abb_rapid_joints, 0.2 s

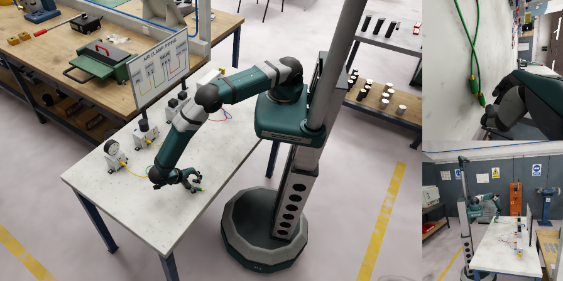R joints -44 83 64 84 124, 339 294 28, -64 8 -76, -8 -100 -4, 12, tips 17 28 106, 18 66 108, 6 43 74. Torso joints 840. Base. Camera 106 1005 1105, 17 -67 -72, -97 -24 0
MoveAbsJ [-43.6,82.8,64.1,83.9,123.6], vmax, fine, tool0;
g_MoveTo 12.2;
Set_thumb [17.4,27.6,106.4];
Set_index [17.7,66.4,107.8];
Set_middle [6.2,43.2,73.8];
Set_torso [839.5];
Set_base [0.0,0.0,0.0];

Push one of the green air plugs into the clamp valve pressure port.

MoveAbsJ [-43.8,85.6,61.8,83.2,123.8], vmax, fine, tool0;
Set_thumb [17.3,27.7,106.4];
Set_index [17.2,67.1,107.9];
Set_middle [6.2,43.3,73.4];
Set_base [-0.1,0.0,0.0];
